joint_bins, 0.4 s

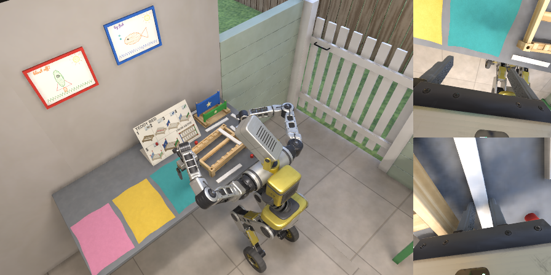R joints 98 44 -98 102 95 -86 58, 448 -182 13, -1 0 -100, -2 -100 0, 29. L joints 10 129 11 106 134 -98 19, 308 371 248, 0 0 -100, 0 -100 0, 110. Torso joints 238. Base. Camera -560 806 1606, 55 -37 -75, -62 -78 -7

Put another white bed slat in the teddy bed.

129 128 129 128 129 126 128 45 128 128 128 128 128 128 128 255 128 128 128 128
